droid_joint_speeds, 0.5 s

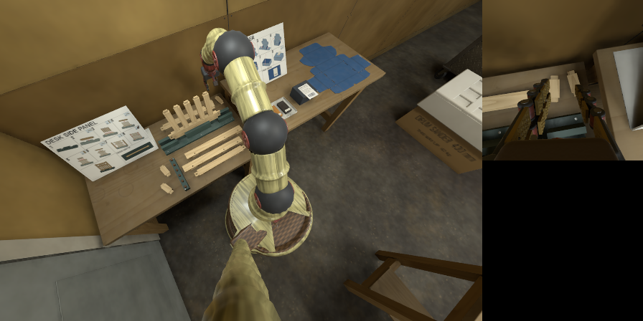R joints 17 35 27 65 0 29 -3, 806 -243 189, 37 -12 -92, -24 -97 3, 43. Torso joints 188. Base. Camera 24 152 955, 30 -25 -92, -63 -77 0

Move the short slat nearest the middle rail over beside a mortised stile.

[-0.07, 0.56, -0.18, -0.44, -0.02, 0.40, 0.14, 0.67, 0.000, 0.000, 0.000, 0.000]
